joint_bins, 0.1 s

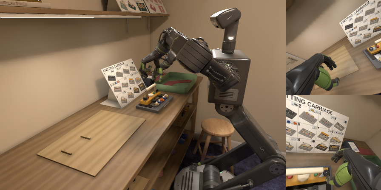R joints 98 58 -95 129 55 -92 115, 455 -228 155, 14 17 -98, 77 -64 0, 53, tips 15 13 125, 24 81 126, 6 81 125, -10 41 66, -21 39 60. L joints 138 57 -105 128 92 -82 70, 394 191 304, -1 0 -100, -100 1 1, 31, tips 15 -23 124, 24 -69 125, 6 -70 125, -10 -40 66, -21 -39 60. Torso joints 367. Base. Camera 149 1107 574, 28 -89 -37, -96 -29 -1

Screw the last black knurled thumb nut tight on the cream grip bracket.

135 129 135 131 139 121 126 255 128 126 128 128 130 128 128 131 128 128 128 128 128 128 128 128 128 128 128 128 128 128 84 128 128 128 128 128 128 128 128 128 128 128 128 128 128 128 128 128 128 128
